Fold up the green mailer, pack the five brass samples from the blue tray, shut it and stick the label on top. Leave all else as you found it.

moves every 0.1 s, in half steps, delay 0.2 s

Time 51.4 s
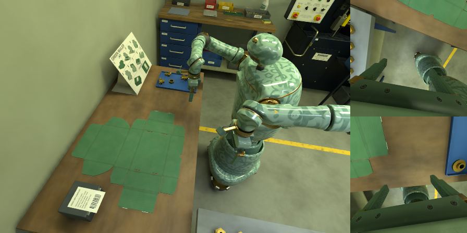C548 R534673452500600499505501600110e551621523 L566653343499600500504500600110e637587332

hold
R502494501e504486500 L502494501
R504480501e511466498 L504480501e504476506
R504462500499500502500e519446496 L504464500499500502500e505456508
R504450500e524436494 L504452500e506448507
R502446501e524436492 L504446500e504448506
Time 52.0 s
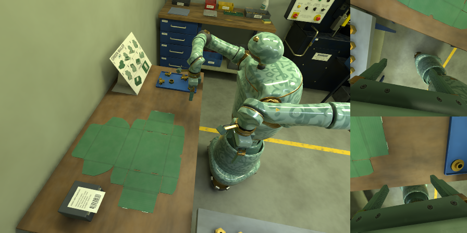C548 R534670452500600499505501600110e552617523 L566650343499600500504500600110e638585332

R500454500e520446493 L502454501e502452501
R500458500e517450494 L500460500e499454497
R502458501e518450492 L500458500e499454497
R500460500e518452492 L500458500e499456497
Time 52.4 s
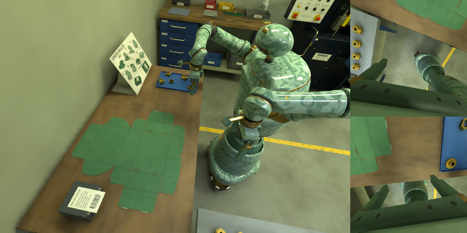C548 R534659452500600499505501600110e557604521 L567639343499600500504500600110e638573334

R500462500e516454491 L499462502e498458495
R499468502e514458492 L497468501e494460493
R499480502500500500500e511468493 L498478499e493466491
R497494501501500498500e504484495 L498492499501500498500e494484493
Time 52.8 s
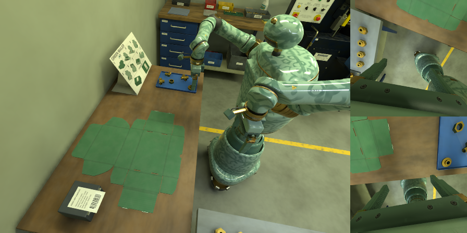C548 R534650452499600499505501600110e561593520 L567630343499600500504500600110e638563333

hold
hold
R502496501
hold
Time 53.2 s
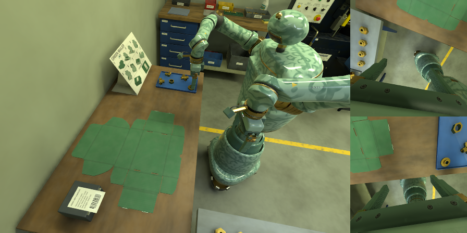C548 R534649452501600499505501600110e562589519 L566629343500600500504500600110e636559332

hold
L501500496501498503500
L502502490505494504500e512516485
L503508480509490504500e515530471
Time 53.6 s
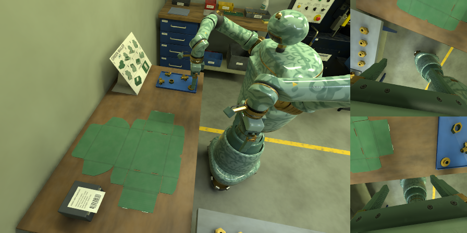C548 R534649452500600499505501600110e562589519 L566629343499600500504500600110e636559332

L502514471513486505500e517544461
L500524466515484506500e520560452
L498534465519482505500e517576444
L492546469522482504500e509590442
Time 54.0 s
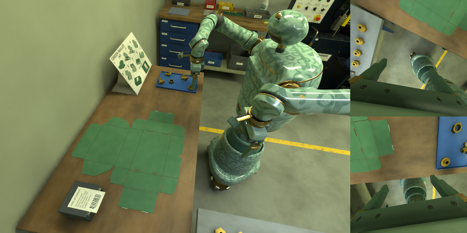C548 R534649452500600499505501600110e562589519 L566631338495600508495492600110e640565326

L485558477523484502500e496602443
L476568491522486498500e479610447
L464574510523492496500e459614455
L453576529519498494500e438614466
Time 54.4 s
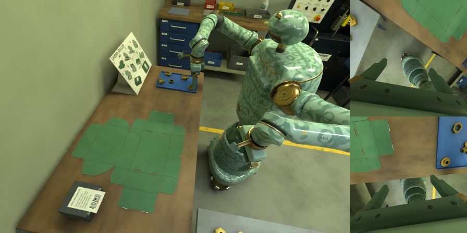C548 R534649452500600499505501600110e562589519 L564643332491597524483474595110e641585314

L442574546514502492500e420604478
L434566561507508492500e405588492
L430552572498514493500e392572504
L430540578491516495500e384548518
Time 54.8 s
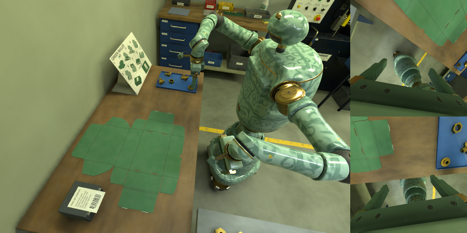C548 R534649452500600499505501600110e562589519 L552659339496593537481463591110e629609306

L430524578486516497500e386522530
L431510574478516500500e386508540
L436500568475516503500e398492545
L445492556473514505500e412480546
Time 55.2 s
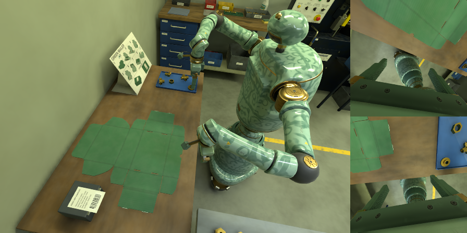C548 R534649452500600499505501600110e562589519 L537667356505595530491471595110e604620310

L451484544474512507500e428472543
L461482535476510508500e445470539
L469484525480506507500e458474533
L478486517486504508500e474480522
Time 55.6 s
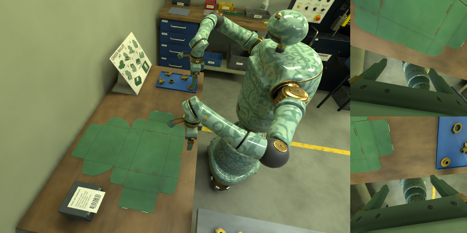C548 R534649452500600499505501600110e562589519 L525665367504599510501490599110e584617320

L488490508492502505500
L497494503
hold
hold
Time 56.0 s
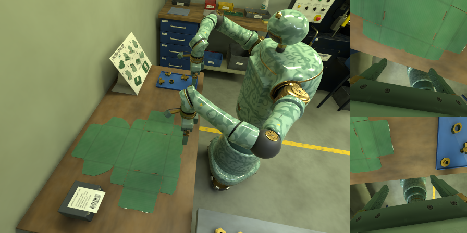C548 R534649452500600499505501600110e562588519 L520663370500600500504500600110e577612325

hold
hold
L502498501
hold
L502498501
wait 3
R503500497498502499500
R506500489494504498500
R511500483489508494500e500506506
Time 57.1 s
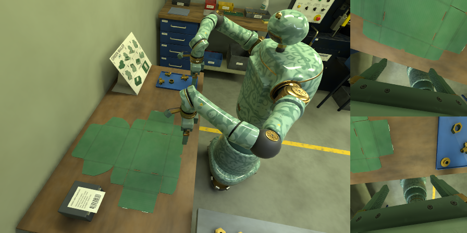C548 R534649452500600499505501600110e562588519 L521662370500600500504500600110e577612325

R515500478485512490500e498508506
R518498470480516486500e500506506
R521494463475520482500e498510510
R521490455472524479500e496518511
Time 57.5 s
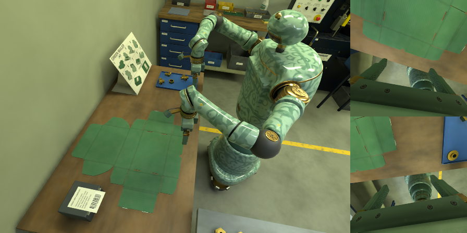C548 R536649448506599490512509599110e562590519 L520662370500600500504500600110e577612325

R524484449467530475500e497516514
R524478443465536469500e498518516
R522466438460540464500e497522518
R516454435458546458500e497524518
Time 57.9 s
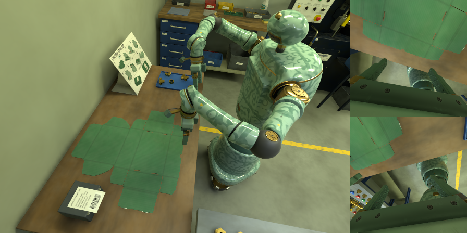C548 R541647437518592466535527590110e562593521 L521663370500600500504500600110e577612325

R507442436457550450500e499526521
R495428440456554442500e500528523
R482422446456558434500e500530523
R469416452457560426500e499534521
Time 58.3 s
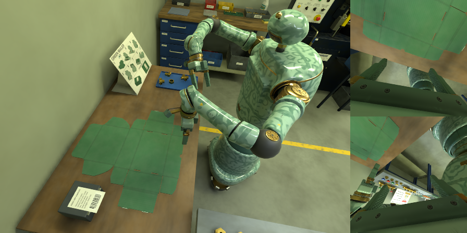C548 R543636424528568432573531561110e561597525 L521663370500600500504500600110e577612325

R458416458459562416500e498532516
R450426464463562405500e498526510
R447442465469558396500e497520501
R448466463474554388500
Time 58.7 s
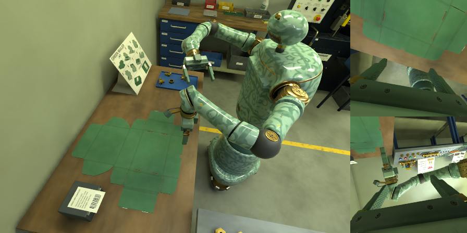C548 R535618414518529406598490516110e561603528 L520662370500600500504500600110e577613325

R447488465480550379500
R445512471482550373500
R442534478484552372500
R443554487487554371500
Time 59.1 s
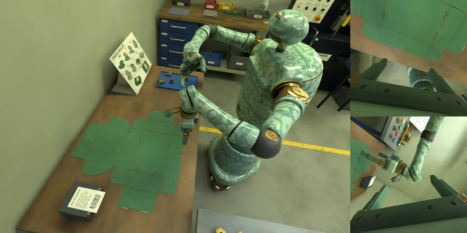C548 R523612406493506400556418491110e560606526 L520663370500600500504500600110e577612325

R448572497490556374500
R458590510494560380500
R469602525498564386500
R481606540501566391500
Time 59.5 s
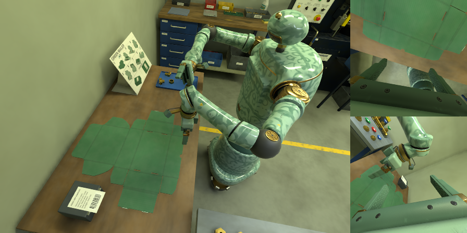C548 R511626404464518409461408497110e558607522 L521663370500600500504500600110e577612325

R490606560504572399500
R491594586507576408500e502496507
R492576612510578418500e505496521
R497558627510578429500e508496531 L502498501
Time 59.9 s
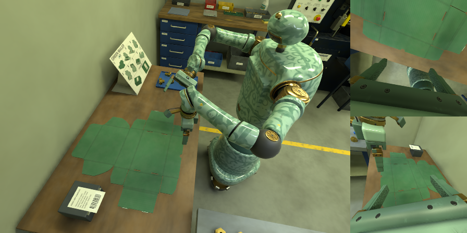C548 R507649415450554432414462533110e558607520 L521663370500600500504500600110e577612325

R504542630511574438500e510496536
R516532626512568445500e511498538
R526524617515562450500e512500537
R532516606515554454500e511500532
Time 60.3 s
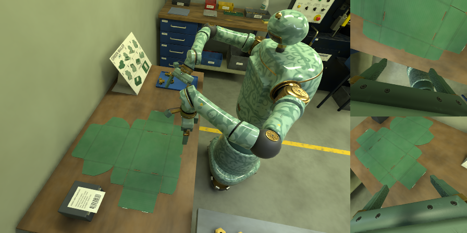C548 R507661442457582463436501577110e559607527 L521662370500600500504500600110e577612325

R536508597513548460500e512498530
R538502585513542464500e513496528
R538500574514536469500e510500523
R535496565512532475500e509502521
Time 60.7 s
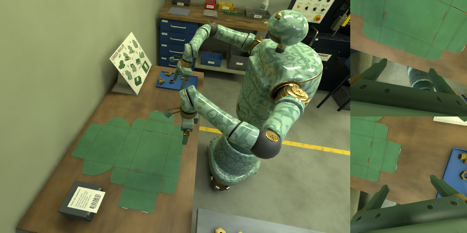C548 R515664464476596485473509596110e562608535 L521662370500600500504500600110e577612325

R531494554510526478500e510498519
R528494545509520482500e508496514
R523494536508516486500e508498514
R515494527506510489500e503502508
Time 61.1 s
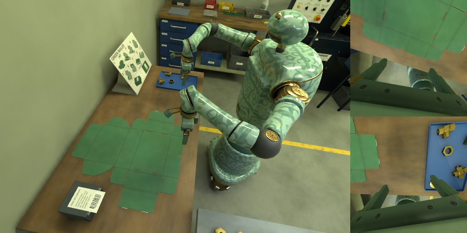C548 R522663477493600496496504600110e565608540 L521662370500600500504500600110e577612325

R510496519505506493500
R507498511502504494500
R503496503501502498500
R502498501
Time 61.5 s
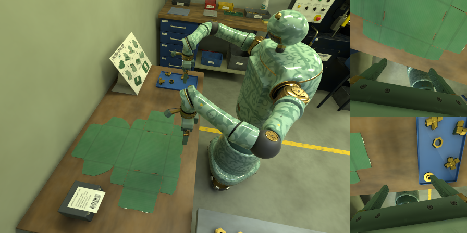C548 R525663482500600500504500600110e566608543 L521662370500600500504500600110e577612325

hold
hold
hold
B502503499
B505509498
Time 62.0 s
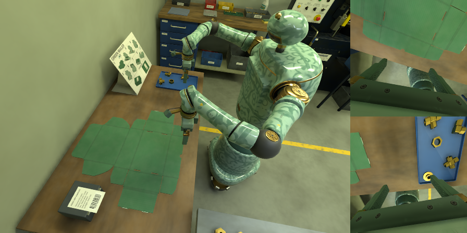C548 R525663483500600500504500600110e566607543 L521662370500600500504500600110e577612325

B507514497
B510519496
B513525494
B515530493
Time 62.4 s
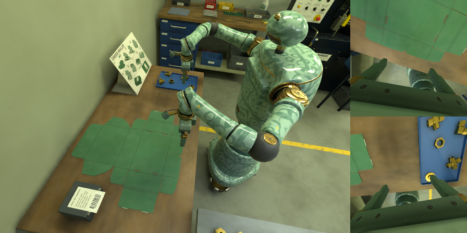C548 R523663479500600500505500600110e565607540 L518663367500600500505500600110e575612322

B518533492
B520537492
B521540491
B522542490
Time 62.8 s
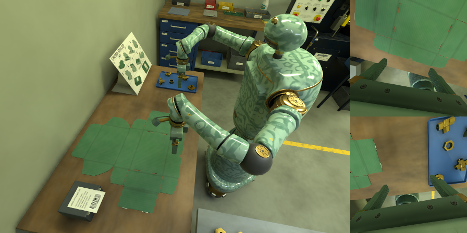C548 R516663469500600500507500600110e560607530 L508662357500600500507500600110e565612312

B523543490
B524545490
B523544490
B523543490
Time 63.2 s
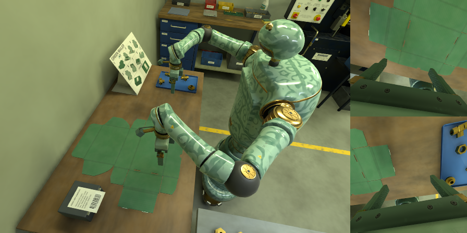C548 R506663455500600500510500599110e552607514 L495662343500600500510500600110e551612296

B522542490
B521540491
B519537492
B517533492
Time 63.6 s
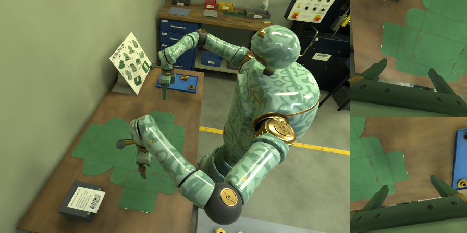C548 R496663441500600500513500599110e543607499 L481663329500600500513500599110e535612281

B515528493
B513523495
B510519496
B507514497
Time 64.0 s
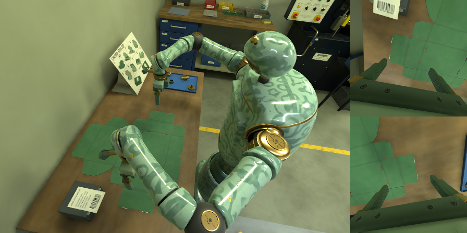C548 R488663431500600500515500599110e536607487 L471663320500600500515500599110e523612270

B504508498
hold
hold
hold
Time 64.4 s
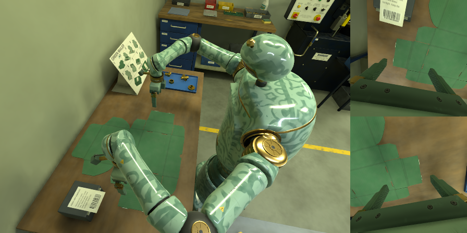C548 R485663427500600500516500599110e533607482 L467663316500600500516500599110e518612265

hold
E499500
E486501
E458503
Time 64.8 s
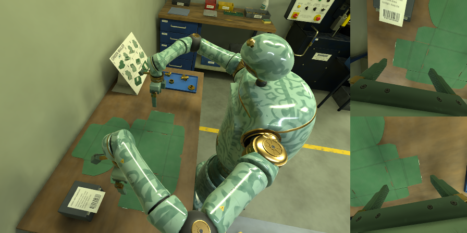C548 R485663427500600500516500599110e533607482 L467663316500600500516500599110e518612265

E424506
E398508
E388509
E397508
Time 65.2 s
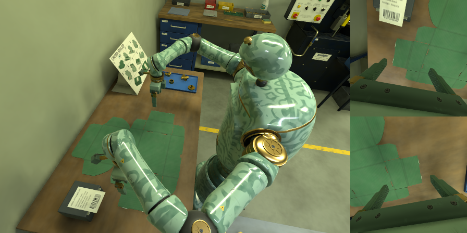C548 R485663428500600500516500599110e533607482 L467662317500600500516500599110e518612265

E425506
hold
hold
hold
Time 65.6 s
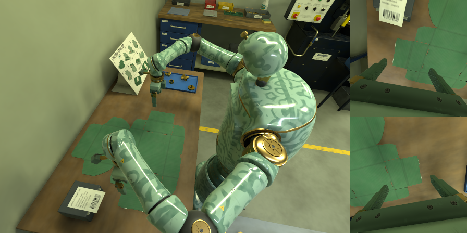C548 R485663428500600500516500599110e533607482 L467662317500600500516500599110e518612265

hold
hold
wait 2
R484510489502500504460 L487512506502500504460
R465524476501500506460 L470526511501500506460
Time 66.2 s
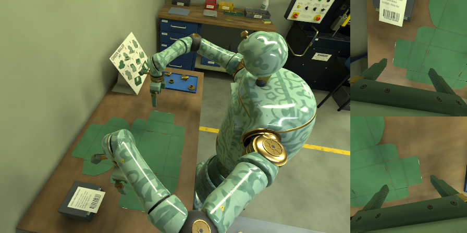C548 R485663428500600500516500599110e533607482 L467662317500600500516500599110e518612265

R450536465501500506460 L455540513501500506460
R441544460501500508460 L450550515501500508460
R442552457502500510460 L453558516501500508460
R447560458502500510465 L456562515501500508462
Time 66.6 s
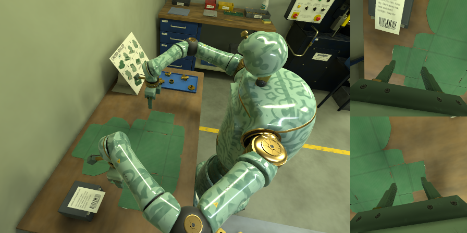C548 R477669422497600501516500599049e528611477 L460669319496600501516500599053e515615268

R455568461500500509500 L464566511502500510500
R463572466500498509500 L471568508502500510500
R474562474500498511500 L478558505501500508500
R483550481500500511500 L486546504501500508500
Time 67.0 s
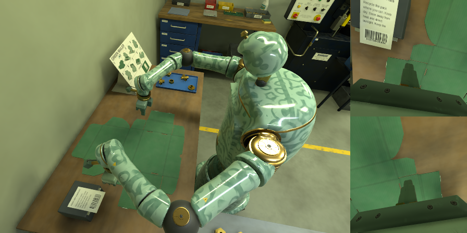C548 R465683413491600502516500599000e522620464 L450683322491600502516500599000e511623274

R493528488501500506500 L494526502
R498508496
hold
hold
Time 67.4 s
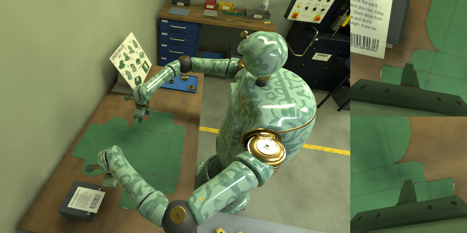C548 R462692410487599502516500599000e521627459 L448692322487599502516500599000e511629275

R494520476 L499524494
R488542453 L497546488
R488544448 L497548488
R490532463 L499536492
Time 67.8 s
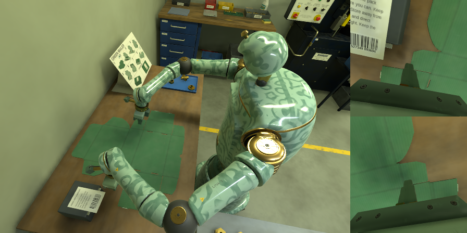C548 R461695407487599502516500599000e520628457 L448695321487599502516500599000e511630275

R496520480 L500522496
R499516494 L502516499
R500512500 L500512500
R500512500 L500510500
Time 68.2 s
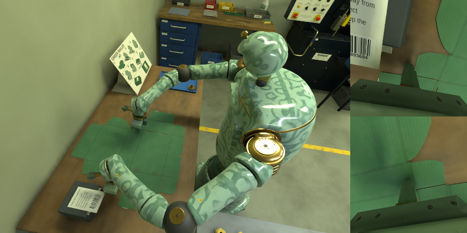C548 R459702400487599502516500599000e519633447 L447703320487599503516500599000e511634276

hold
hold
L502506510500500500500
L502500519
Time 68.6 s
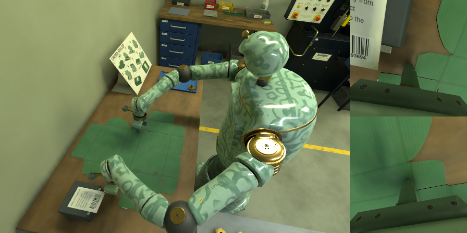C548 R459702400486599502516500599000e519634446 L447703320486599503516500599000e511634276

L502496521504502498500
L501490513508502499500
R502512499 L500484509521502498500
L500480511531504495500
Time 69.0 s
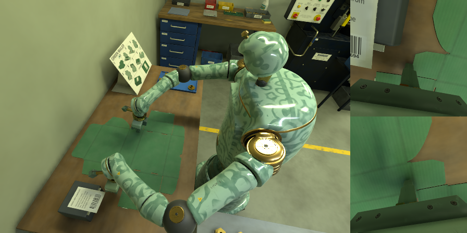C548 R459702400486599502516500599000e519634446 L447703322487599503516499599000e511634277

L501474513537506495500
L502468519539506494500
L504464529539506494500
L503462538536504493500
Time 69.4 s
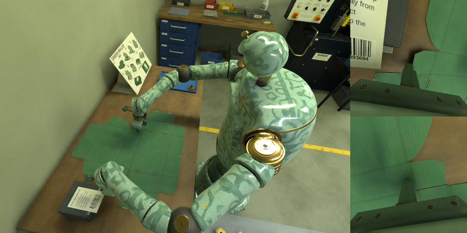C548 R459702400486599503516500599000e519634447 L448698323490596526519476595000e514635273

L506462550524504496500
L508468558508502499500
L511482565489498500500
L511500570473496503500e470478537
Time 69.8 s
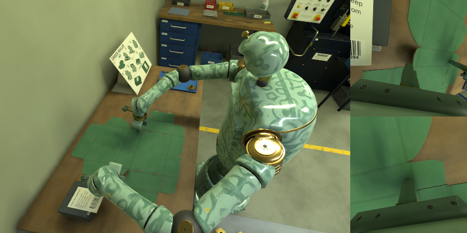C548 R459702400486599503516499599000e519634447 L448689330494589545521457588000e515635271

L512522573461496506500
L510532568455494507500
L508528553456494508500
R501508502 L508536543462496508500
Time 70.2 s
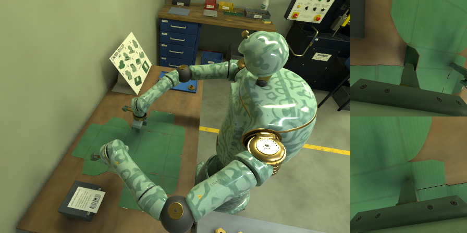C548 R459702400486599502516500599000e520633447 L451690344491597525519478596000e509631279

R503492512 L506542528478498505500
R505474526 L504540514
R510470552 L502530506
R515482574 L503518501
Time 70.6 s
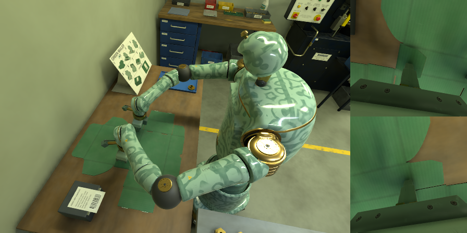C548 R459701402486599502516500599000e520633448 L452698352486599502516500599000e502630293

R517494589 L502512499
R514502588 L500510500
R512516569
R508526544
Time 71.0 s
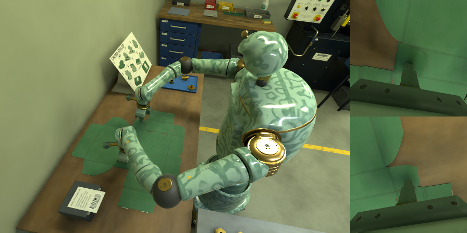C548 R462697418486599502516500599000e523631463 L452701352486599502517500599000e503633294

R503524523
R500516504
R499510492
R498504486
